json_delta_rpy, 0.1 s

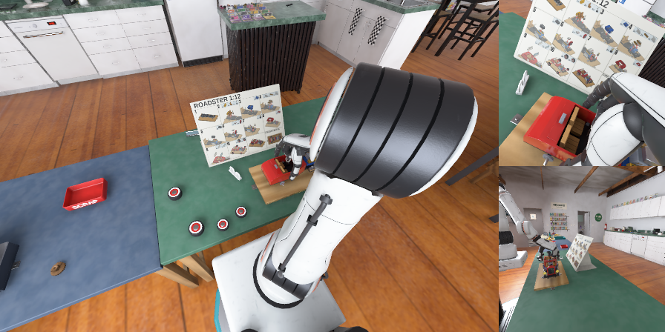R 412 -208 98, 0 21 -98, 100 -1 0, 76, tips 21 0 177, 22 132 178, 9 62 105, -14 58 93, -31 55 84. Base. Camera 9 126 733, 56 -24 -79, -39 -92 0

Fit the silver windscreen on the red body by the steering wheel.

{"arm": {"position": {"x": 0.6, "y": -0.4, "z": 6.7}, "grip": 0.55}}
